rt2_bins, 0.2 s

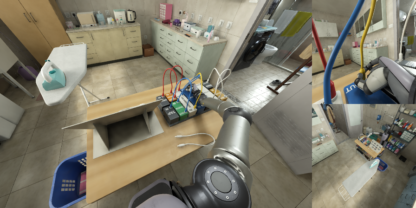R 590 -563 844, 85 29 -45, 44 -85 28, 1, tips 20 30 90, 15 49 92, 6 38 52, -8 36 47. Base. Head -28 48. Camera 120 -40 1376, 59 -31 -74, -47 -88 0

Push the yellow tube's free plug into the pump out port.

0 128 128 128 128 128 128 244 129 121 131 127 136 131 128 128 128 128 128 128 128 128 128 128 128
